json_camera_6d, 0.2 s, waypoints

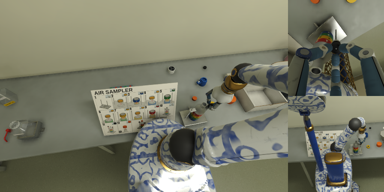R 359 44 682, 0 50 87, 55 73 -42, 16, tips 0 -17 147, 13 8 146, -14 7 146. Base. Head -6 60. Camera 781, 0 -50 -87
{"arm": {"position": [0.359, 0.044, 0.682], "rotation": [0.837, -0.475, 0.271, 0.547, 0.726, -0.416], "gripper": 0.016, "thumb": [0.000, -0.017, 0.147], "index": [0.013, 0.008, 0.146], "middle": [-0.014, 0.007, 0.146]}, "base": [0.000, 0.000, 0.000], "head": [-0.104, 1.049]}

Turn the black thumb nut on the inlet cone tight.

{"arm": {"position": [0.359, 0.044, 0.684], "rotation": [0.466, -0.768, 0.440, 0.885, 0.405, -0.230], "gripper": 0.015, "thumb": [0.000, -0.016, 0.147], "index": [0.014, 0.008, 0.147], "middle": [-0.014, 0.007, 0.146]}, "base": [0.000, 0.000, 0.000], "head": [-0.104, 1.049]}
